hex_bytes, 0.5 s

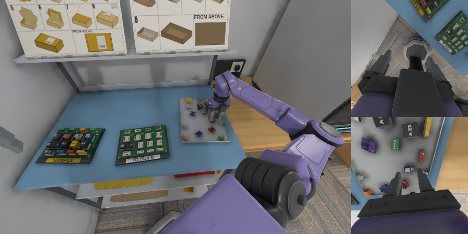R 204 516 469, -1 100 0, 97 1 26, 42. L -397 261 119, 0 100 0, 82 0 58, 94. Base. Head -35 48. Camera 570, 0 74 67, 100 0 0

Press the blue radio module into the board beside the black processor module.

7FE7F88578008008008E6800800800800800800000800800800800800
